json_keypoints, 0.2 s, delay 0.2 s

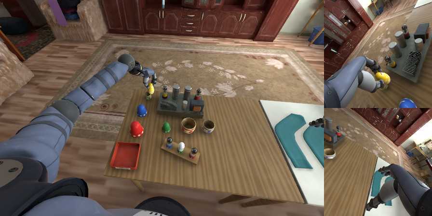R 463 -405 294, 0 0 -100, 100 0 0, 96, tips 15 -12 123, 21 106 124, 4 106 125, -13 107 122, -28 104 102. L 679 263 170, 3 -3 -100, -91 41 -4, 19, tips 16 -30 124, 24 -63 125, 7 -65 125, -10 -43 56, -22 -41 51. Base. Head 17 50. Camera 124 22 683, 61 19 -77, 29 -96 0
{"right": {"points": [462.5, -405.2, 413.7, 404.5, -405.2, 293.8, 520.5, -405.3, 293.7], "thumb": [14.9, -12.0, 123.1], "index": [21.1, 105.6, 124.2], "middle": [3.9, 106.3, 125.3], "ring": [-12.5, 106.7, 121.6], "little": [-28.2, 104.4, 102.2]}, "left": {"points": [675.3, 266.7, 290.3, 661.5, 271.1, 169.5, 697.2, 255.2, 171.2], "thumb": [15.6, -29.7, 124.2], "index": [24.4, -63.1, 125.3], "middle": [6.6, -64.6, 125.0], "ring": [-10.3, -42.7, 55.6], "little": [-21.9, -41.4, 50.9]}, "base": [0.0, 0.0, 0.000], "head": [0.296, 0.873]}

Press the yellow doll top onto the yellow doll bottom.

{"right": {"points": [462.6, -405.3, 413.6, 404.5, -405.3, 293.6, 520.5, -405.3, 293.5]}, "left": {"points": [720.9, 308.3, 250.9, 714.4, 308.6, 130.5, 738.3, 304.4, 131.6], "thumb": [16.6, -41.7, 121.2], "index": [22.9, -55.4, 123.1], "middle": [5.5, -59.5, 123.0], "ring": [-10.6, -42.2, 56.0], "little": [-21.1, -40.6, 51.7]}, "base": [0.2, 0.0, 0.000]}
